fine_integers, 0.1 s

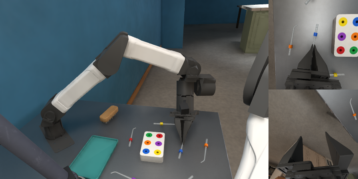R 400 -297 127, 0 -2 -100, 1 100 -2, 75. L 353 -47 14, -32 -30 -90, -48 87 -12, 3. Camera -35 -321 438, 54 71 -45, 77 -63 -6
39982,-29683,12694,-130,-31384,286,7500,35349,-4698,1421,6541,-26565,3051,299

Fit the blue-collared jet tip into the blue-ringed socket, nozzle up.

39982,-29676,12692,-126,-31384,286,7500,35312,-4647,2186,6068,-26770,3370,0
